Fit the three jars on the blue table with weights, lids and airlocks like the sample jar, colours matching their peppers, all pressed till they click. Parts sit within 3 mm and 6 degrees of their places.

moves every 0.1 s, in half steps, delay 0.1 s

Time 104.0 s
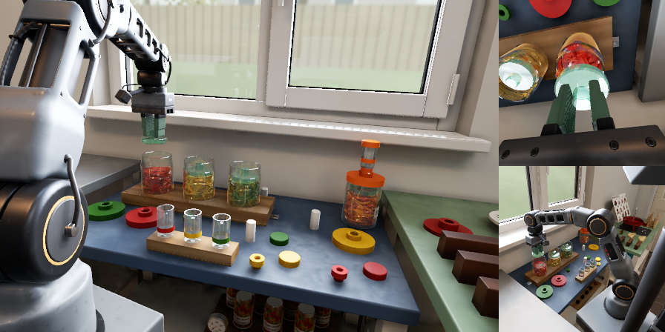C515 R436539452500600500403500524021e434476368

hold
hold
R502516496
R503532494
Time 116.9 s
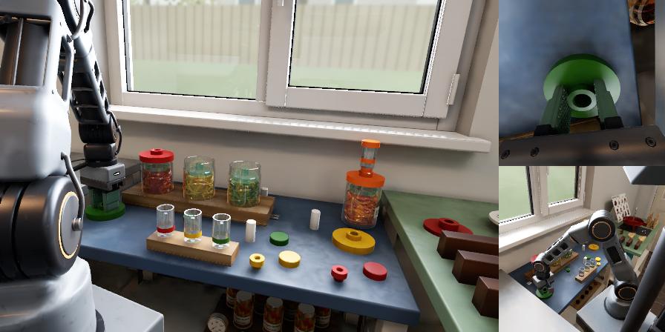C515 R411581426500600500410500543032e425474364

R501440501
R503414500
R513398499
R529396496
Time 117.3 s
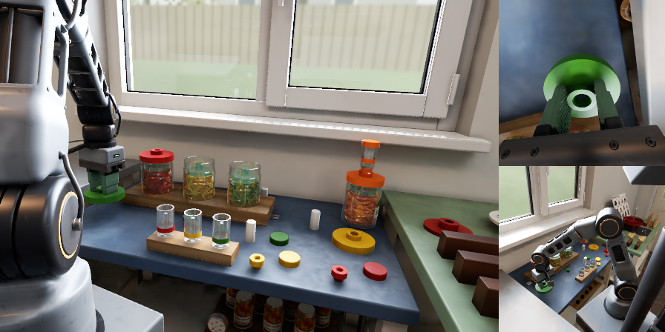C515 R411567427500600501409500542032e426471358

R550406492
R573424488
R593446486
R603468485
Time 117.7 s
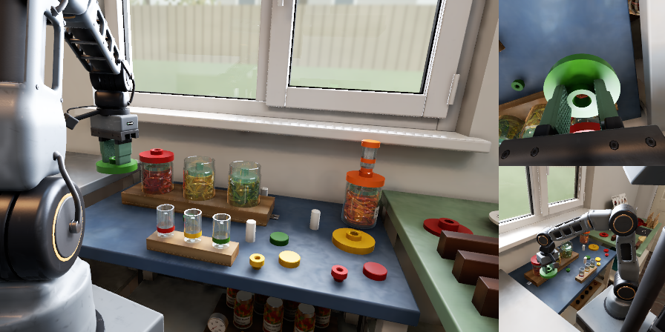C515 R423549425500600501409499542032e431467347

R607482486
R609488489
R612490498499500499500
R613492505
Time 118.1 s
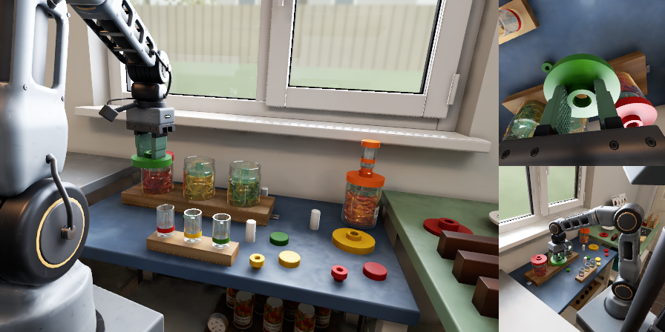C515 R445545422499600500409499542032e435466342

R611492515
R611492523
R609492533
R606494539500500500500
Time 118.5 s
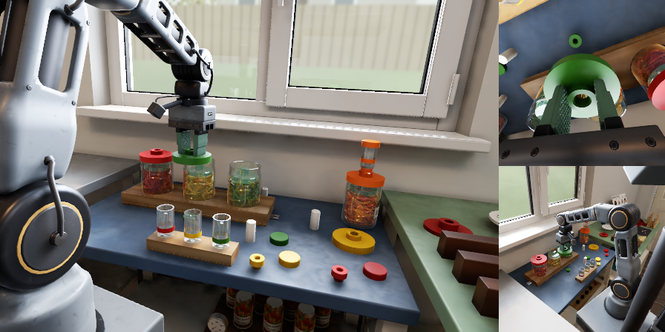C515 R468542425500600500409500542032e440467347

R604494543
R603494544
R590494539
R571496530
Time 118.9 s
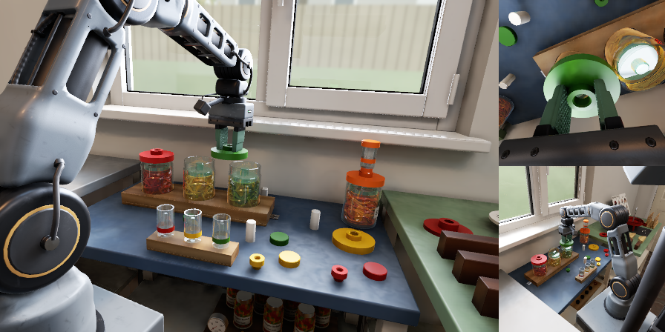C515 R490541433499600500409499542032e450473359

R544498519
hold
R503500503
hold
